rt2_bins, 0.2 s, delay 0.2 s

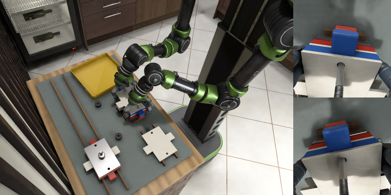R 463 -122 916, -4 9 -100, -99 11 4, 90, tips 0 -53 146, 12 53 147, -12 56 147. L 462 -22 915, -4 -9 -100, 100 5 -4, 90, tips 0 53 145, 12 -53 147, -12 -54 147. Base. Camera 784 466 1783, -37 -48 -80, -84 54 6

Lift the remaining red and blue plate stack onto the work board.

0 128 128 145 128 128 128 102 128 128 128 128 128 128 128 128 128 128 128 146 128 129 127 103 128 128 128 128 128 128 128 128 128 128 128 128
